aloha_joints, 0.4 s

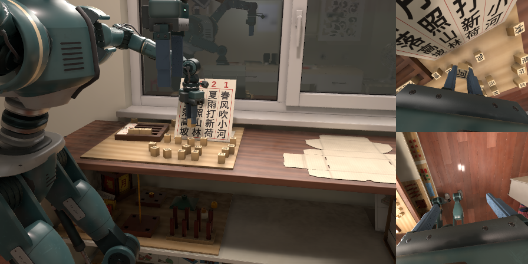R joints -26 134 39 108 -52 82 -140, 401 -262 391, 0 0 -100, 0 -100 0, 110. L joints 98 93 -120 102 -95 69 53, 331 509 107, 0 0 -100, 68 -73 1, 23. Torso joints 380. Base. Camera 523 -895 478, -11 95 -28, 99 12 0
[1.714, 1.625, -2.094, 1.781, -1.658, 1.198, 0.925, 0.21, -0.456, 2.339, 0.676, 1.892, -0.905, 1.429, -2.439, 1.00, 0.380, 0.000, 0.000, 0.000]

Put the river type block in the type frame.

[1.719, 1.975, -2.080, 1.960, -1.773, 1.257, 0.241, 0.00, -0.459, 2.338, 0.674, 1.897, -0.909, 1.423, -2.437, 1.00, 0.382, 0.000, 0.000, 0.000]
